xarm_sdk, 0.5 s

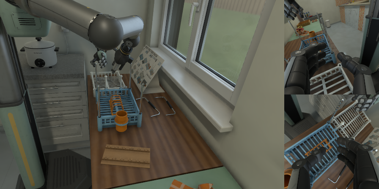R 425 -88 300, -18 55 -81, 61 71 35, 25, tips 0 -23 145, 23 21 146, 0 20 146, -23 21 146. L 365 205 215, -31 -92 -25, -88 37 -29, 26, tips 0 23 145, 23 -21 147, 0 -21 147, -23 -21 147. Base. Camera 204 -1043 689, 33 81 -49, 94 -34 8
right.set_servo_cartesian([424.5, -88.3, 300.0, 156.7, -27.8, 150.8])
right.set_gripper_position(169)
right.move_thumb(0.0, -22.5, 145.2)
right.move_index(23.0, 21.0, 146.3)
right.move_middle(0.0, 20.3, 146.3)
right.move_ring(-23.0, 20.7, 146.4)
left.set_servo_cartesian([364.9, 204.8, 215.0, -129.9, -67.4, -160.8])
left.set_gripper_position(175)
left.move_thumb(0.0, 22.5, 145.0)
left.move_index(23.0, -20.8, 146.5)
left.move_middle(0.0, -21.2, 147.0)
left.move_ring(-23.0, -21.0, 146.7)
base.move(0.0, 0.0, 0.0)

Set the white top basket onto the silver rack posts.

right.set_servo_cartesian([439.2, 20.4, 339.8, 172.4, -46.9, 130.4])
right.set_gripper_position(176)
right.move_thumb(0.0, -23.7, 145.3)
right.move_index(23.0, 21.4, 146.3)
right.move_middle(0.0, 20.6, 146.4)
right.move_ring(-23.0, 21.0, 146.5)
left.set_servo_cartesian([386.8, 313.2, 186.0, -137.3, -41.4, -165.4])
left.set_gripper_position(177)
left.move_thumb(0.0, 22.7, 145.0)
left.move_index(23.0, -20.9, 146.5)
left.move_middle(0.0, -21.3, 147.0)
left.move_ring(-23.0, -21.1, 146.7)
base.move(-0.1, 0.0, 0.0)
